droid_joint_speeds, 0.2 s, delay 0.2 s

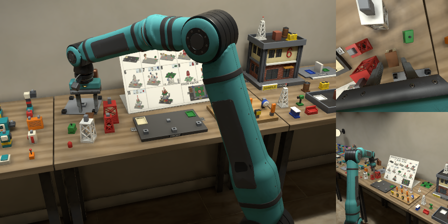R joints -41 18 93 0 69 49, 630 495 70, 0 0 -100, 14 99 0, 50. Camera -605 434 707, 86 -18 -48, -20 -98 0

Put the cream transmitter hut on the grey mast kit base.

[0.00, 0.00, 0.00, 0.00, 0.00, 0.00, 0.54]
